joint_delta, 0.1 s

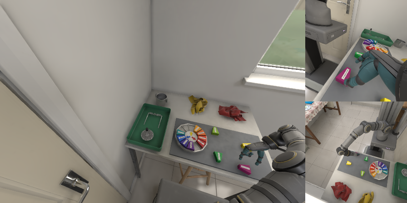R joints 48 61 18 59 4 104 -109, 376 -221 76, -50 4 -86, 8 100 0, 39, tips 13 4 105, 12 75 106, 5 37 62. Torso joints 507. Base. Camera 19 181 704, 70 21 -69, 29 -96 0

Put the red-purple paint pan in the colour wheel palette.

R503497499513499490497501t500500500i500500500m500500499 B500500500
